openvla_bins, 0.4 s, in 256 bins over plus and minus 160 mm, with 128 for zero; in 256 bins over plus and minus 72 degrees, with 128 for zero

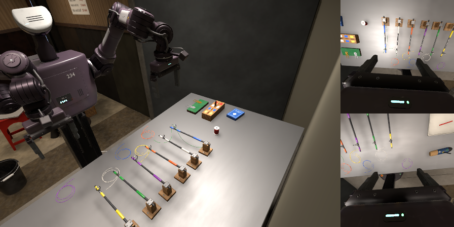R -384 108 636, 9 82 57, -67 47 -58, 110. L -11 -99 737, 9 82 57, -67 47 -58, 110. Base. Camera 1545, -9 -82 -57

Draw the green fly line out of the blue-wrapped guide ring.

128 128 128 128 128 128 162 113 154 167 128 127 127 162 128 128 128
